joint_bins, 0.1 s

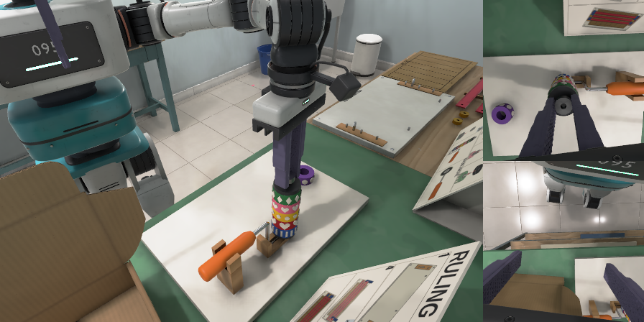R joints 141 22 -93 99 -40 98 -100, 301 -49 380, 0 0 -100, 0 100 0, 128. L joints 101 34 -92 60 96 -98 -136, 589 279 191, 1 0 -100, 28 -96 0, 24. Torso joints 344. Base. Camera 889 10 549, -67 39 -63, 54 84 -5

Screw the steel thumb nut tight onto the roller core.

128 128 128 128 128 128 128 255 130 129 124 130 132 131 94 72 129 128 128 128
